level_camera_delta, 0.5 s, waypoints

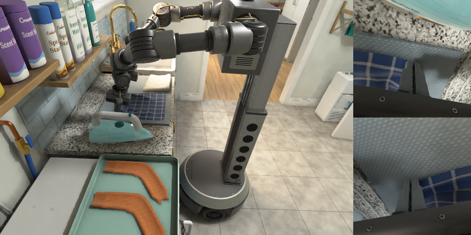R -278 637 1096, -22 96 -17, 98 21 -3, 2. L -276 639 858, -21 98 0, -98 -21 1, 2. Base. Camera 681, 3 61 80, 100 -5 0

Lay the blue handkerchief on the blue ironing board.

R483502499500500503498 L482503500500500504498 B500500500
